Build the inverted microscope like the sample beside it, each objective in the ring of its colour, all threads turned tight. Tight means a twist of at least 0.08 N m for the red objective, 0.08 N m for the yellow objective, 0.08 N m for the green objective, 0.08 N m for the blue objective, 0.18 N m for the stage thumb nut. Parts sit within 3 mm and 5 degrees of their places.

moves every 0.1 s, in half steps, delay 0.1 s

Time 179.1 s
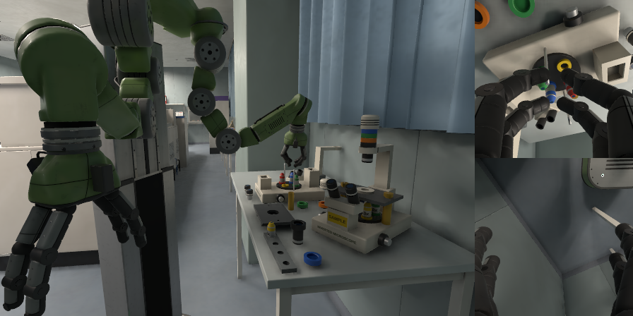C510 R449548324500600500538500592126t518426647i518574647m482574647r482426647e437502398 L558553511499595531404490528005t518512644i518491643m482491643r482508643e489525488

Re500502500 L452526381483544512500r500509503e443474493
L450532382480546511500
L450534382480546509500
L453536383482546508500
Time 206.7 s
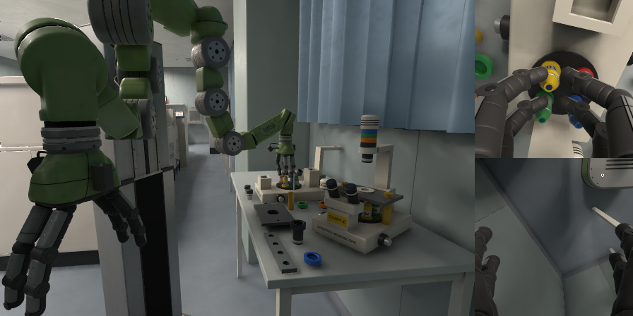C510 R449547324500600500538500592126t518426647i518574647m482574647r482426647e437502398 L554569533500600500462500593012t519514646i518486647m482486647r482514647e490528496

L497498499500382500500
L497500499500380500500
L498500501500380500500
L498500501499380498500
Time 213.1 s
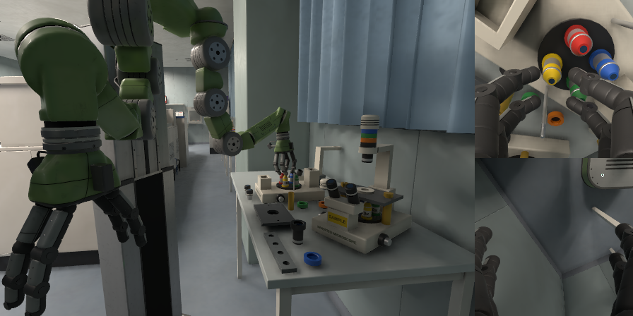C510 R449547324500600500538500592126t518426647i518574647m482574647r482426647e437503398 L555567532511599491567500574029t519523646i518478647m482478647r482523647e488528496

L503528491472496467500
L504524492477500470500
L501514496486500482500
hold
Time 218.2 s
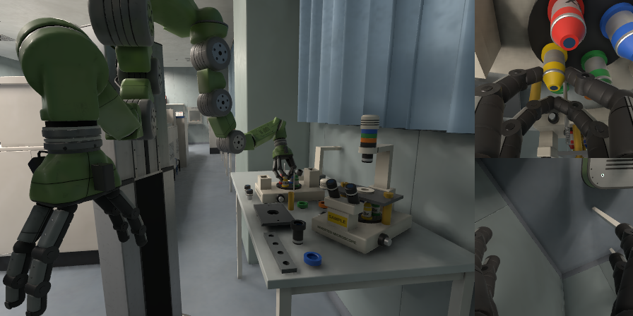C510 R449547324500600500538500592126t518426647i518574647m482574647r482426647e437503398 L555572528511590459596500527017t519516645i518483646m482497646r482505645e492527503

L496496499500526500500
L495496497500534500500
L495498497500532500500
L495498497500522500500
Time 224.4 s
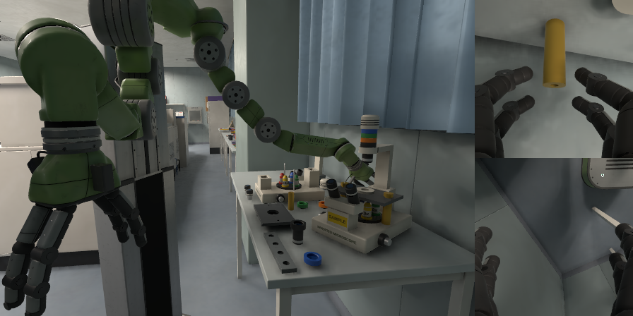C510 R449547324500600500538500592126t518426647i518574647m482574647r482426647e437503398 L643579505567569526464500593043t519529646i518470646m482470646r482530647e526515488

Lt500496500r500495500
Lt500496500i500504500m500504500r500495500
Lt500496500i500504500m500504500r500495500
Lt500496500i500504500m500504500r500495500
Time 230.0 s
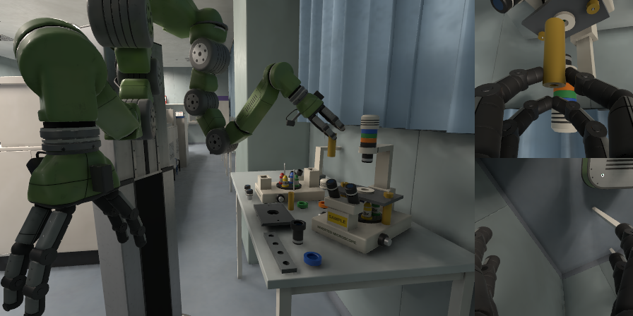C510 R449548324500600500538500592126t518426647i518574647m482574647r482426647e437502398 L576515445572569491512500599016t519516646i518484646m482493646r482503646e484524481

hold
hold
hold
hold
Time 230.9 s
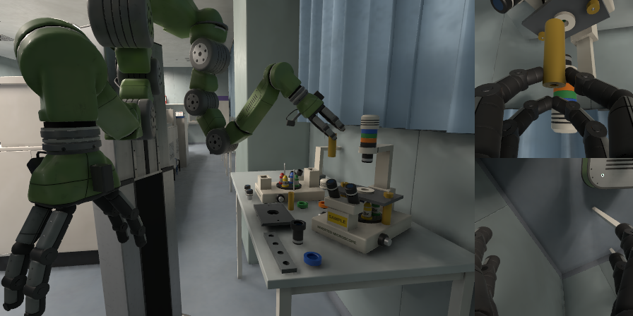C510 R449547324500600500538500592126t518426647i518574647m482574647r482426647e437502398 L576515445572569491513500599016t519516646i518484646m482493646r482503646e484524481

B495512508
B490524517
B484537525
B479547532
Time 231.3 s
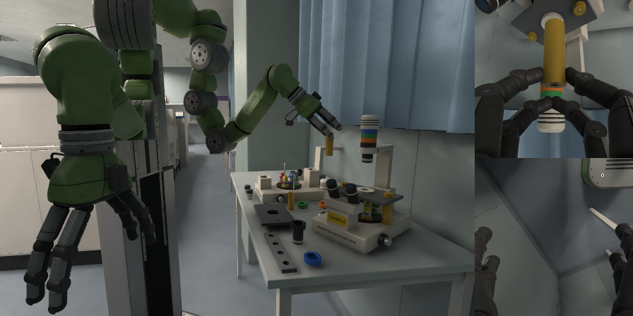C510 R453548329500600501535499594126t518426647i518574647m482574647r482426647e438502403 L576515455572569494509499600016t519516646i518484646m482493646r482503646e484524487

B476554537
B474558540
B474558540
B475555538
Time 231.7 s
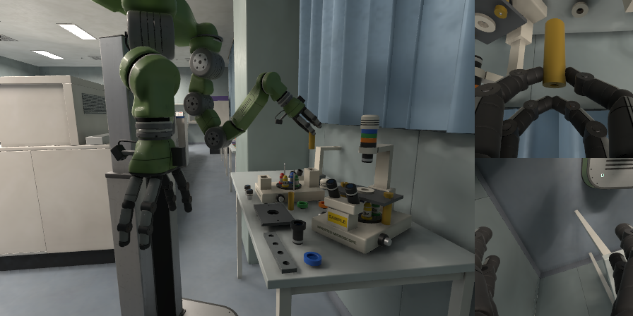C510 R464547360500600500525500597126t518426647i518574647m482574647r482426647e442502427 L573515498572569501498500600016t519516646i518484646m482493646r482503646e478524516

B478549535
B482540529
B487530522
L499498492 B492518513
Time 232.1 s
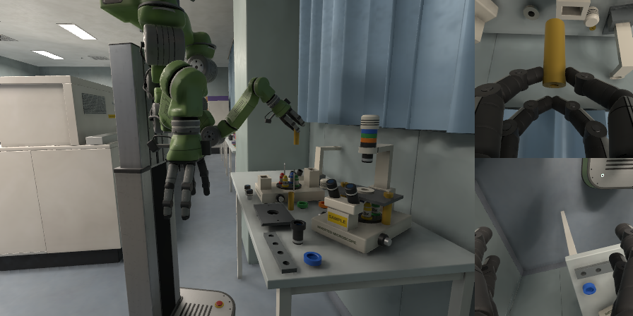C510 R471547382500600500516500599126t518426647i518574647m482574647r482426647e443502450 L568515530572569507490500599016t519516646i518484646m482493646r482503646e470524542

hold
hold
hold
hold
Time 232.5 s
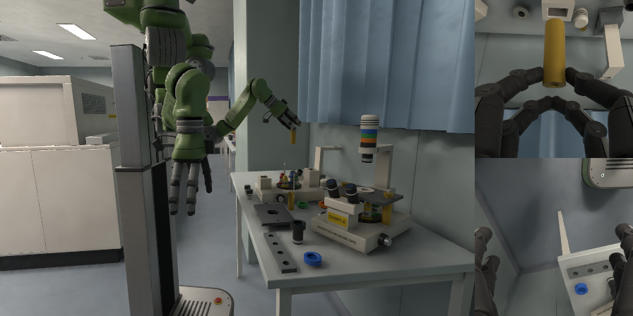C510 R473547387500600500514500599126t518426647i518574647m482574647r482426647e443502455 L566515536572569509487500599016t519516646i518484646m482493646r482503646e468524548

hold
hold
hold
hold
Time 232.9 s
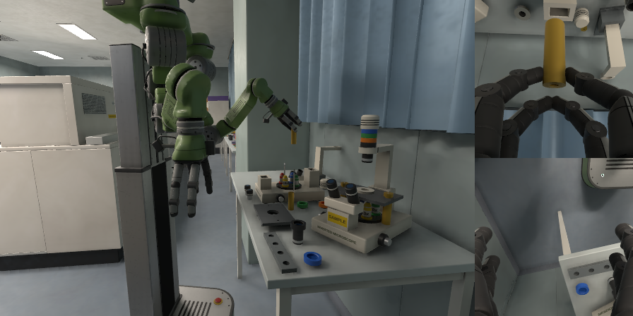C510 R473547387500600500514500599126t518426647i518574647m482574647r482426647e443502455 L566515536571569509487500599016t519516646i518484646m482493646r482503646e468524548

hold
hold
L496518482498480507500
L491540467494458513500
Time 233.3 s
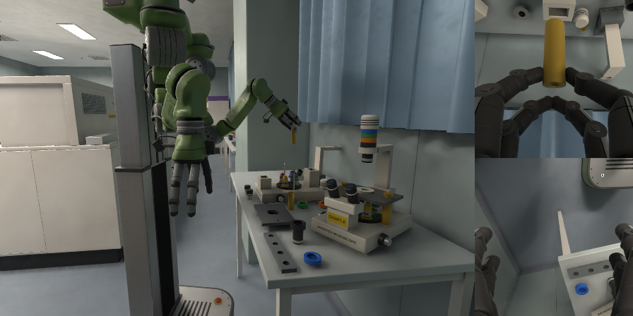C510 R473548387500600500514500599126t518426647i518574647m482574647r482426647e443502456 L566515536571570510486500599016t519516646i518484646m482493646r482503646e468524548

L489554455494430515500
L489558449497408511500
L492560444503398501500
L491562448510404492500
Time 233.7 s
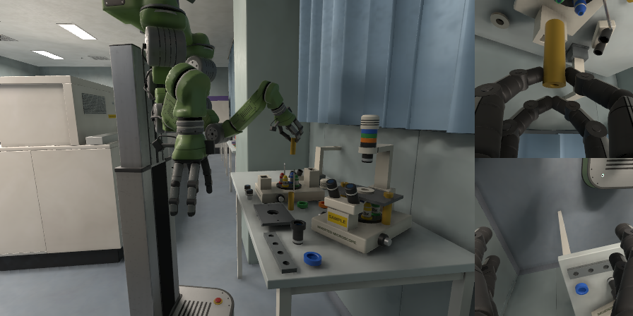C510 R473547387500600500514500599126t518426647i518574647m482574647r482426647e443502456 L564526529554576537444500583016t519516646i518484646m482493646r482503646e476521539

L493556466512430492500i501527487
L496546487508460493500i501527487
L496526501503482497500i501527487
Li501527487
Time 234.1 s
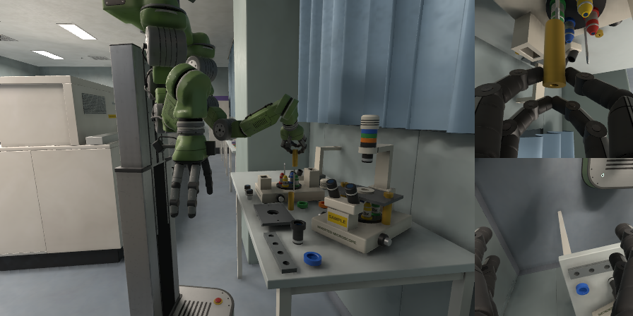C510 R473548386500600500514500599126t518426647i518574647m482574647r482426647e443502456 L563539521530569566409499542016t519516646i518484646m482493646r482503646e486516528

Li501527487
L497498503i501527487
Li501527487
Li501527487
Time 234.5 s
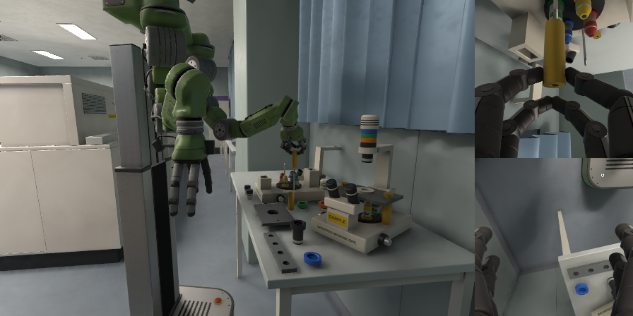C510 R473547387500600500514500599126t518426647i518574647m482574647r482426647e443502456 L562539522529570566409500541016t519516646i518484646m482493646r482503646e487516527

L499498503i501527487
L499498504i501527487
Li501527487
L499498503i502527487
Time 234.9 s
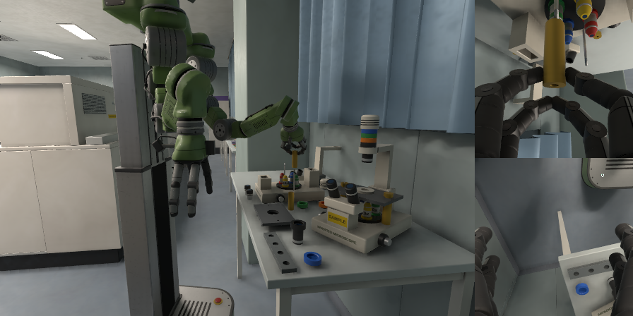C510 R473548387500600500514500599126t518426647i518574647m482574647r482426647e443502456 L563539522529570566409499541016t519516646i518484646m482493646r482503646e487516528

Li502527487
Li502527487
L498500501i502527487
L497504503i502527487
L497508505i502527487
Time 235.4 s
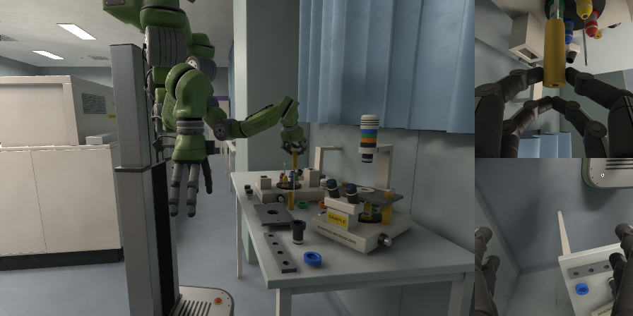C510 R473548387500600500514500599126t518426647i518574647m482574647r482426647e443502456 L563539522529570566409499541016t519516646i518484646m482493646r482503646e487517528

L497510505i502527487
L499508503i502527487
L498508501i502527487
L498508501i502527487
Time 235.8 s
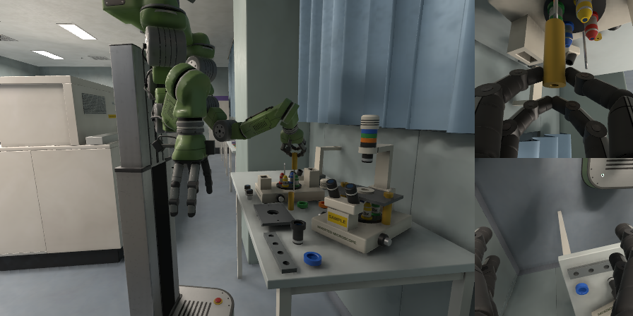C510 R473548387500600500514500599126t518426647i518574647m482574647r482426647e443502456 L563542522529570566409499541016t519516646i518484646m482493646r482503646e486518528

Li502527487
Li502527487
Li502527487
Li502527487
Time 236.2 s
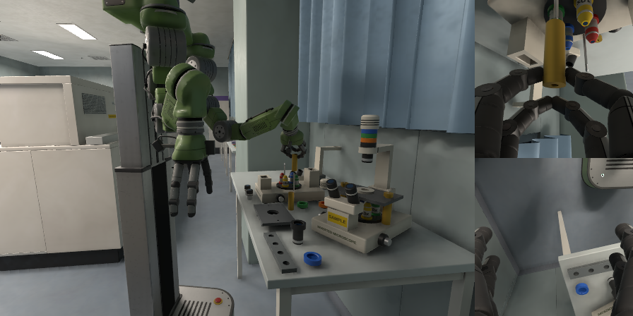C510 R473548387500600500514500599126t518426647i518574647m482574647r482426647e443502456 L563543522529570566409499541016t519516646i518484646m482493646r482503646e486518528

Li502527487
Li502527487
L497498503i502527487
Li502527487
Li502527487
Li502527487
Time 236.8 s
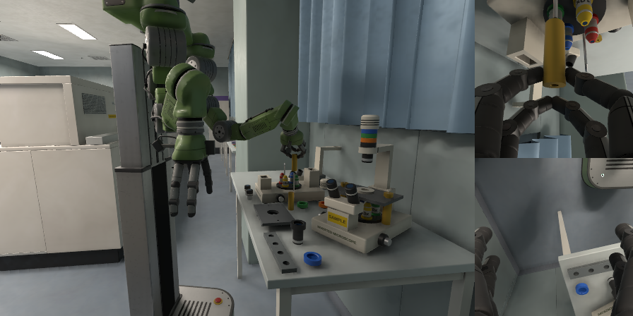C510 R473548387500600500514500599126t518426647i518574647m482574647r482426647e443502456 L563543522529570565409499541016t519516646i518484646m482493646r482503646e486518528

Li502527487
Li502527487e496488501
L498508501i502527487
L498526501i502527487
L496542501i502527487
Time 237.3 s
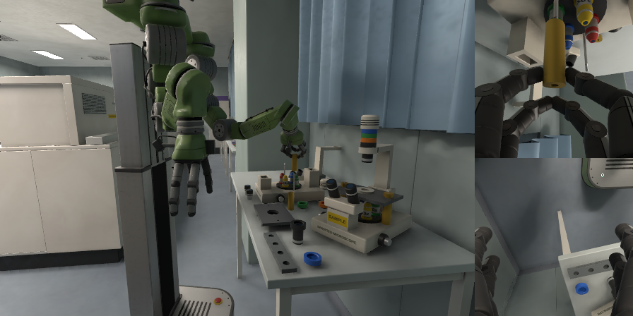C510 R473547387500600500514500599126t518426647i518574647m482574647r482426647e443501456 L563544522529570565409500541016t519516646i518484646m482493646r482503646e486517528

L499544503i502527487
L499546503i502527487
L499546503i502527487
L496544501i502527487
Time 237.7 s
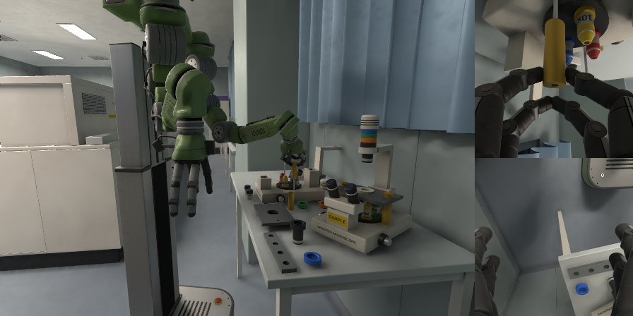C510 R473548387500600500514500599126t518426647i518574647m482574647r482426647e443502456 L563553522529570566409499541016t519516646i518484646m482493646r482503646e485520529

L496546501i502527487
L498542501i502527487
L498538501i502527487
L499526503i502527487
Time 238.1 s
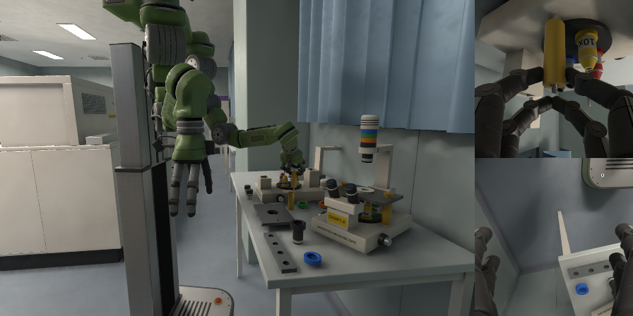C510 R473548387500600500514500599126t518426647i518574647m482574647r482426647e443502456 L563563522529570566409499541016t519516646i518484646m482493646r482503646e484521530

L499510503i502527487
Li502527487
Li502527487
Lt499482492i502526488m500525485r500473483
Lt500491497i501513495m500513494r500486493
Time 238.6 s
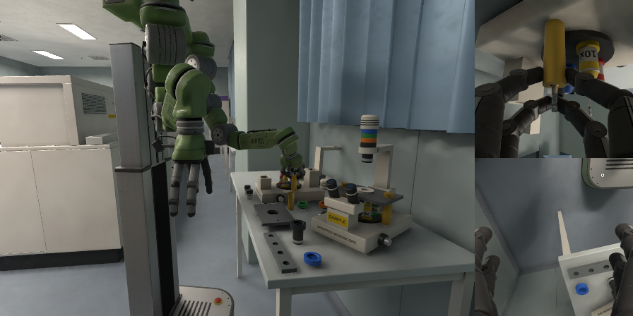C510 R473548387500600500514500599126t518426647i518574647m482574647r482426647e443502456 L563567522529570566409500541016t519516646i518484646m482493646r482503646e484522530

Lt501500500i500501500m500501500r500499500
Lt500501500i500499500m500499500r500501500
Lt500501500i500498500m500499500r500501500
Lt500502499m500499499r500502499
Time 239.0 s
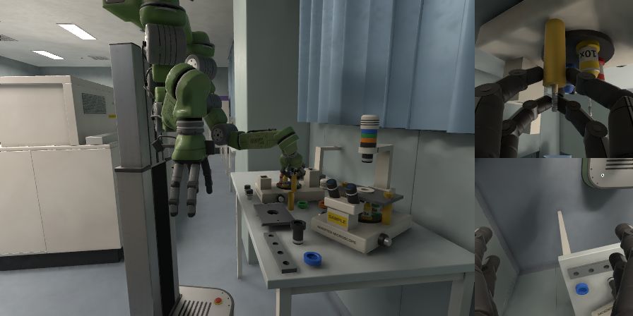C510 R473548387500600500514500599126t518426647i518574647m482574647r482426647e443502456 L563567522529570565409500541019t519518646i518483646m482492647r482504647e484522530

L498498501t500503499i500497499m500498499r500503499
L498486501t500510500i500491500m500486500r500513500
L499468503t500514501i500486501m500480501r500523501
L497454497495500504500t500510501i500490501
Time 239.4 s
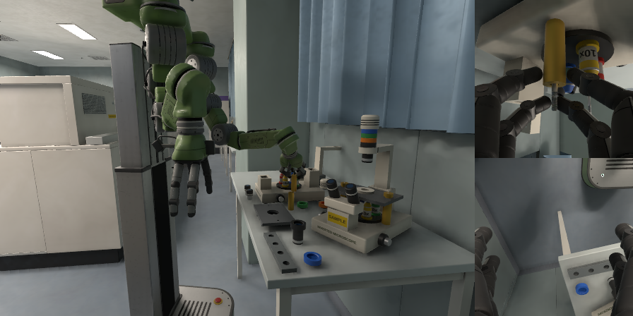C510 R473548387500600500514500599126t518426647i518574647m482574647r482426647e443502456 L563566522529570565409499541028t519523646i518479646m482488646r482509646e484522530

L492446490488502508500t500503500i500495500r500513500
L486470465467510521500t500498500i500500499m500496500
L481516435444518540500i500501500
L476550420429524547500
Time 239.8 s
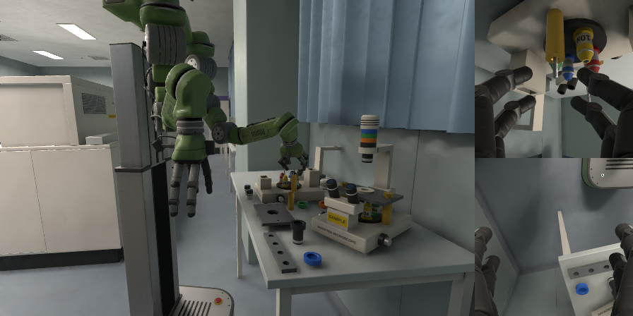C510 R473548387500600500514500599126t518426647i518574647m482574647r482426647e443502456 L561557518526579556410498544046t519531646i518469646m482471647r482529647e485520530

L476562420425526546500r500501500
L482558439437522533500
L489550468460514519500
L494534489480506509500
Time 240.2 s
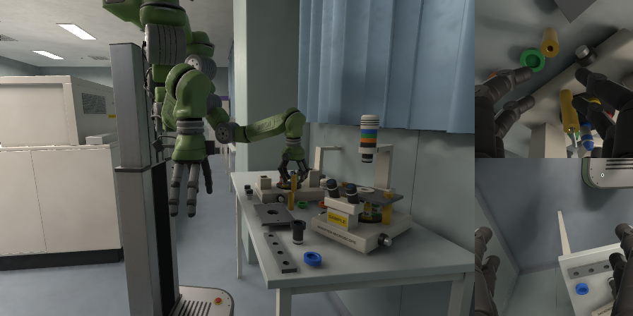C510 R473548387500600500514500599126t518426647i518574647m482574647r482426647e443502456 L557569501504599509421497561043t519530646i518470647m482470647r482530647e488521533

hold
hold
hold
L499504503m500501500r500499500
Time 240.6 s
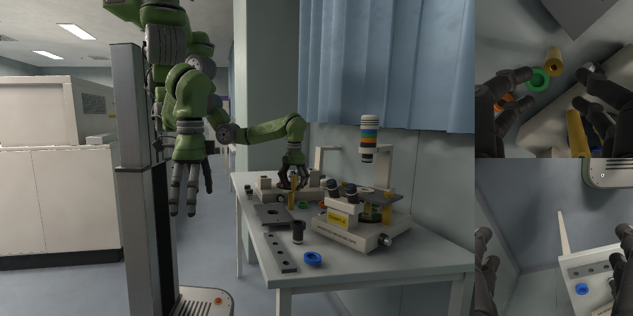C510 R473548387500600500514500599126t518426647i518574647m482574647r482426647e443502456 L556574499500600501422500563043t519530646i518470647m482470647r482530647e488522535

L501518502t500495500i500505500m500506500r500495500
L501532502497500499500
L500536500i500505500m500506500r500495500
L498534501t500496500i500505500m500506500r500494500
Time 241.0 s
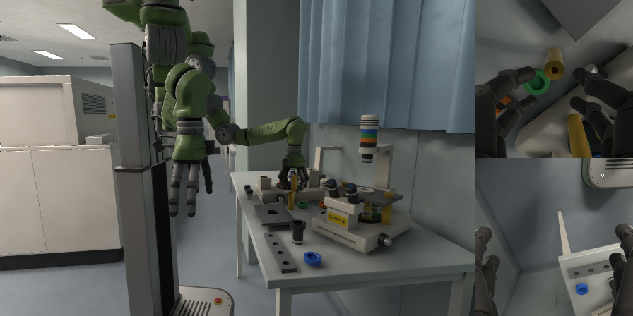C510 R473548387500600500514500599126t518426647i518574647m482574647r482426647e443502456 L556577499500600500422500563037t519526646i518473647m482474647r482526647e488522535

L498520501t500496500i500505500m500506500r500495500
Lt500496500i500505500m500506500r500494500
L499500503500500500500t500496500i500505500m500506500r500494500
Lt500496500i500505500m500506500r500494500
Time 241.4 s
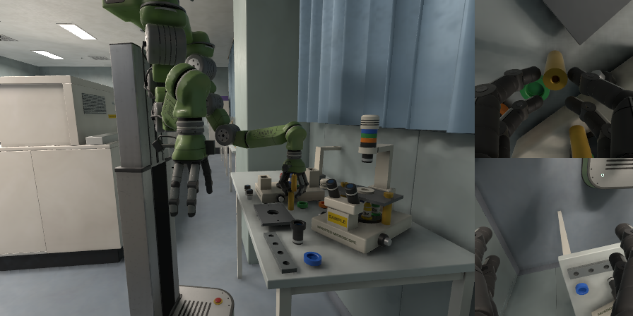C510 R473548387500600500514500599126t518426647i518574647m482574647r482426647e443502456 L556582499500600500422501563026t519521646i518479647m482481647r482521647e488523535

Lt500496500i500505500m500506500r500494500
Lt500498500i500505500m500506500r500494500
Lt500501500i500500499m500506500r500494500
Lm500506500r500494500
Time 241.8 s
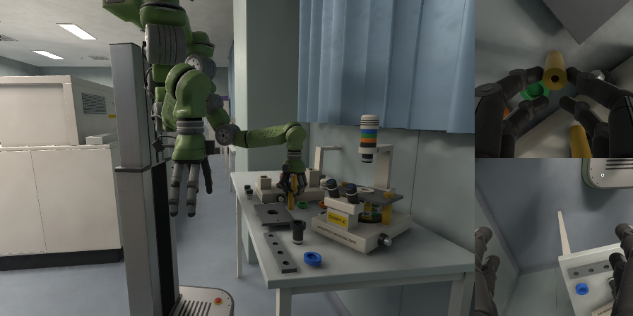C510 R473548387500600500514500599126t518426647i518574647m482574647r482426647e443502456 L556582499500600500422500563020t519518647i518483647m482487647r482514647e488523535

Lm500506500r500494500
Lr500494500
Lt500492498i500510497m500510495r500490495
Lt500484494i500521492m500521488r500480488
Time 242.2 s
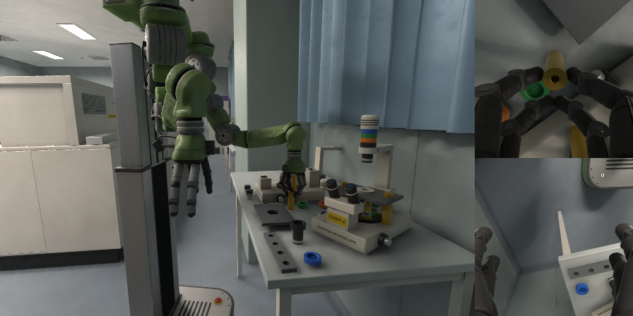C510 R473548387500600500514500599126t518426647i518574647m482574647r482426647e443502456 L556582499500600500422500563021t519519647i518482646m482494648r482507648e488523535

Lt500479490i500529486m500528481r500472482
Lt500480491m500527483
Li500528486
Lr500474484
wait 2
L497474503500498500500
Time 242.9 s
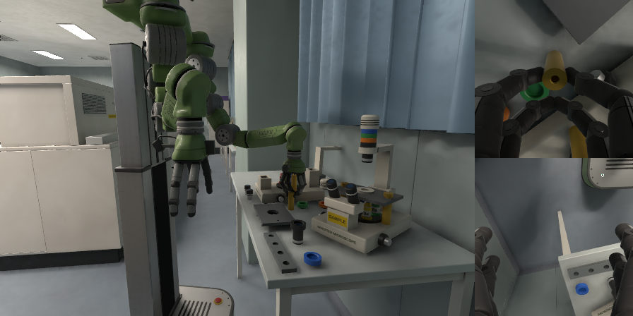C510 R473548387500600500514500599126t518426647i518574647m482574647r482426647e443502456 L556583499500600500422500563016t519516646i518484645m482496646r482506646e488523535

L497450509500496500500
L498422526500488500500
L496404546500480500500
L496396564500472500500
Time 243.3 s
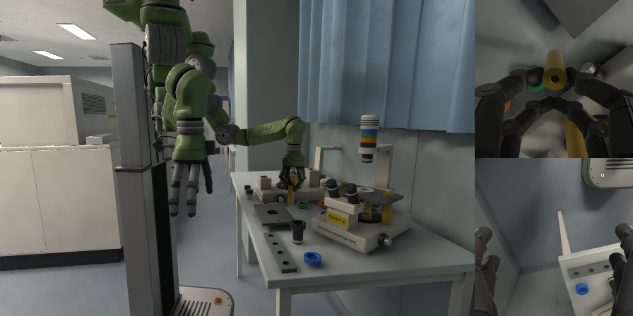C510 R473548387500600500514500599126t518426647i518574647m482574647r482426647e443502456 L556574502500600500420500560016t519516646i518484646m482496646r482506646e488522536

L496402577499468503500
L497412587499462503500
L497422594501460502500
L497434606503458501500
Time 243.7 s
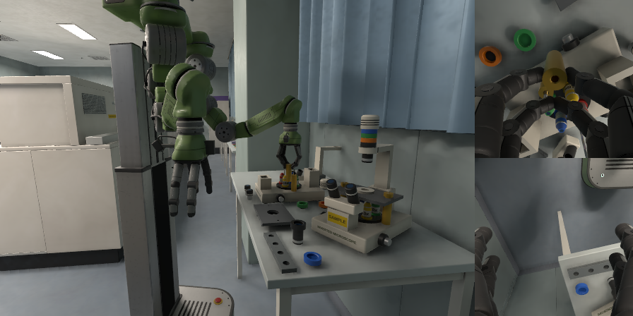C510 R473548387500600500514500599126t518426647i518574647m482574647r482426647e443502456 L555554517500600499408501540016t519516646i518484646m482496646r482506646e487519541

L498446614503456501500
L503458619501458502500
L507466618500462500500
L508474615502468499500
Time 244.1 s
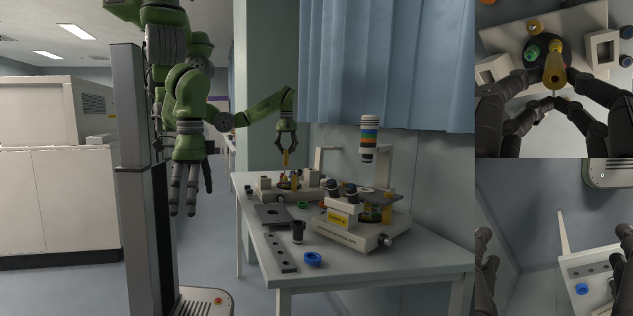C510 R473547387500600500514500599126t518426647i518574647m482574647r482426647e443502456 L555542540500600499401500511016t519516646i518484646m482496646r482506646e484508548

L509482604502474499500
L505502572502482499500
L500518538502490499500
L497516511
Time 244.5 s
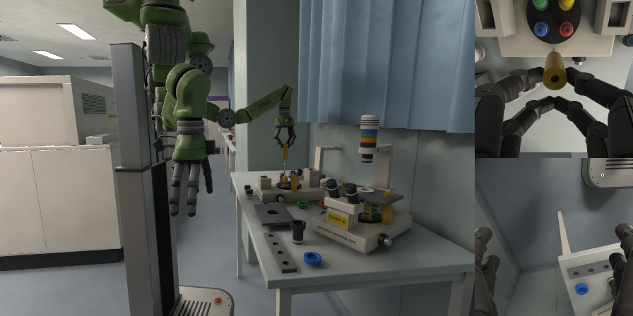C510 R473547387500600500514500599126t518426647i518574647m482574647r482426647e443502456 L557539560500600499400500491016t519516646i518484645m482496646r482506646e486505554

L498504501
hold
hold
hold
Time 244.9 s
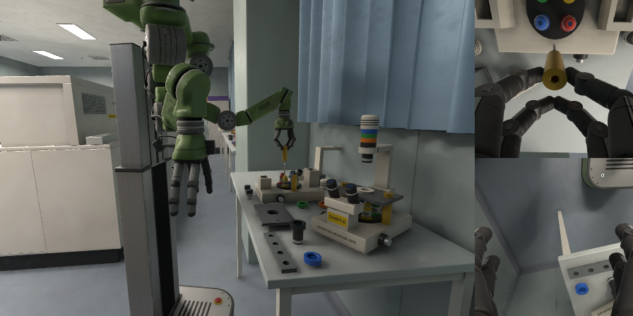C510 R473547387500600500514500599126t518426647i518574647m482574647r482426647e443502456 L557542562500600500401500490016t519516646i518484646m482496646r482506646e486507555

hold
L499500503
L499504503498500501500
L498508501496500501500
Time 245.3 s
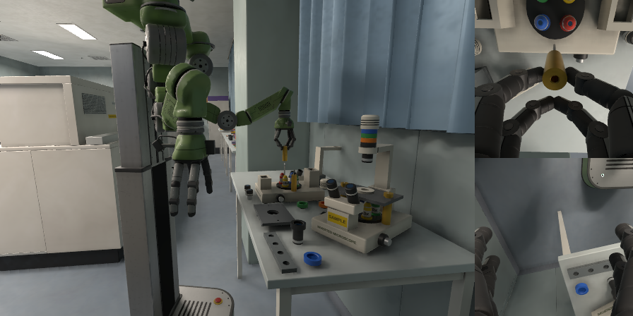C510 R473547387500600500514500599126t518426647i518574647m482574647r482426647e443502456 L557542562500600500400500490016t519516646i518484646m482496646r482506646e486507555

L496510501
L496510501e497506499
L498508501e497502499
L497510499e497502499
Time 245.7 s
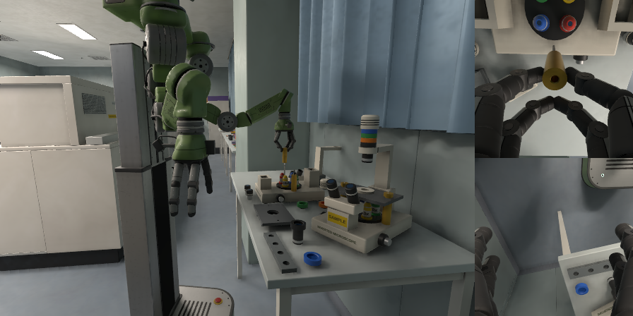C510 R473547387500600500514500599126t518426647i518574647m482574647r482426647e443502456 L557544562500600499400500490016t519516646i518484645m482496646r482506646e486508555

L497508499e497502499
Le496500499
hold
hold
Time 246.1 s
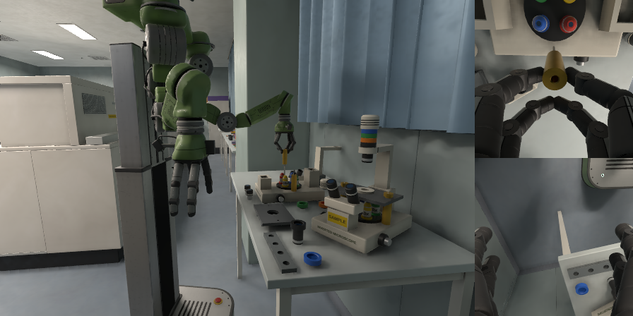C510 R473547387500600500514500599126t518426647i518574647m482574647r482426647e443502456 L557546562500600498400500490016t519516646i518484646m482496646r482506646e485509555

L498516501e496506499
L498534501e489510499
L496544501
L498542501499500498500
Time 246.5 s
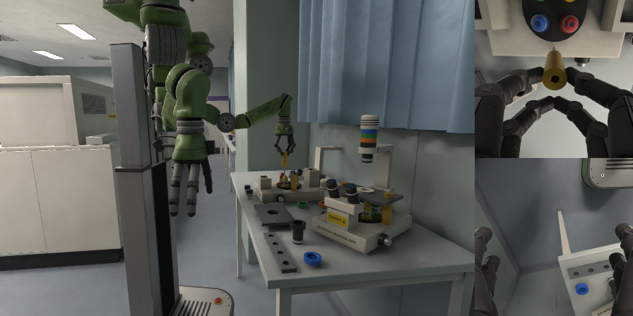C510 R473547387500600500514500599126t518426647i518574647m482574647r482426647e443502456 L557549562499600499400499490016t519516646i518484646m482496646r482506646e484510555

L498544501
L498546501
L498546501
L498544501
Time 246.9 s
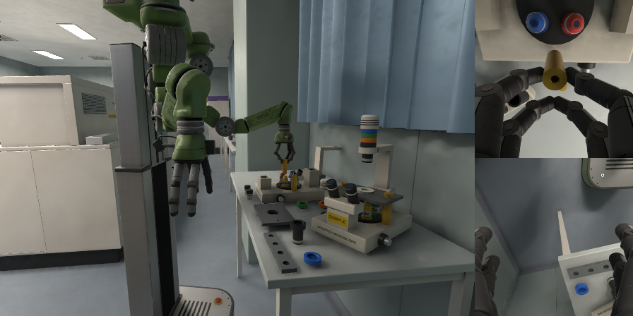C510 R473547387500600500514500599126t518426647i518574647m482574647r482426647e443502456 L557560562500600498400500490016t519516646i518484646m482496646r482506646e483515555

L497540499
L498534501
L498518501
L498504501
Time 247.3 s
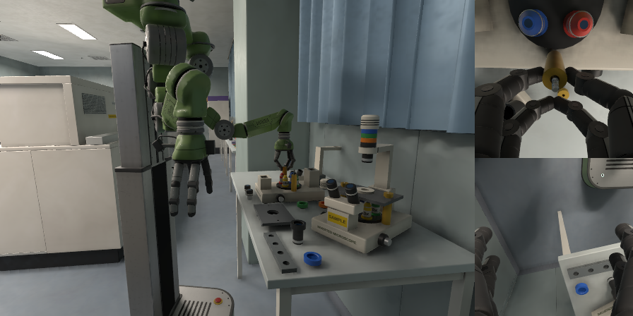C510 R473547387500600500514500599126t518426647i518574647m482574647r482426647e443502456 L558569562500600498400500490016t519516646i518484646m482496646r482506646e482518554

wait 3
Lt500485494i500522490m500521488r500479488
Lt500495499i500508498m500507497r500493497
Lt500501500i500499500m500499500r500501500
Lt500501500i500499500m500499500r500501500
Lt500501500i500498500m500499500r500501500
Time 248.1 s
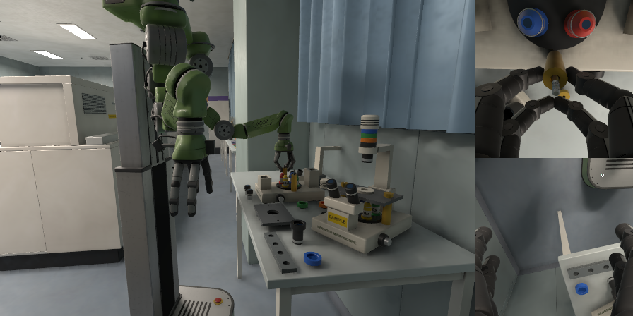C510 R473547387500600500514500599126t518426647i518574647m482574647r482426647e443502456 L558570562500600498400500490018t519517647i518484646m482495646r482506646e482518554

L496496501t500502499m500498499r500502499
L498480501t500506500i500495500m500493500r500507500
L498464501t500511500i500487500m500482500r500518500
L501450504500506500500t500515501i500483500m500476501r500522501
L506446513500516500500t500517500i500481500m500475500r500523500
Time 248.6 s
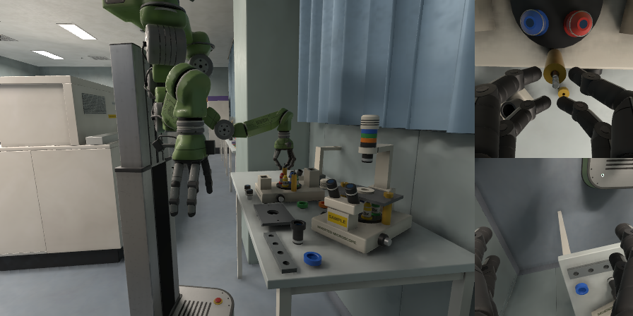C510 R473547387500600500514500599126t518426647i518574647m482574647r482426647e443502456 L557566562500600498401500490032t519525646i518477646m482487646r482515646e482517554

L530466541500540500500t500517500i500483500m500479500r500520500
L552498569502564499500t499510500i500490500
L567522588502582499500t499503500i500496500r500508500
L567532589502588499500t500499500i500501500m500497500
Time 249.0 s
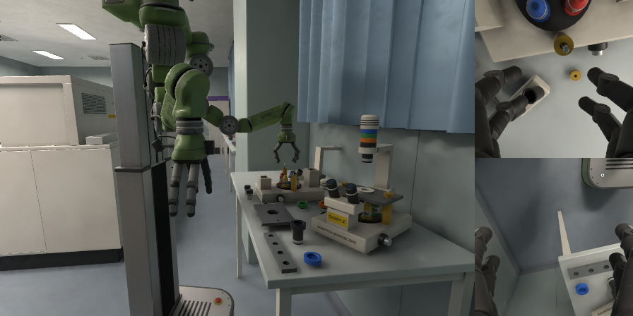C510 R473548387500600500514500599126t518426647i518574647m482574647r482426647e443502456 L563560570500600499402500517072t519544647i518457647m482460647r482540647e489512557

L561540583501582497500i500501500
L551546572501570497500t500499500
L531544544501546497500
L512536517503524497500
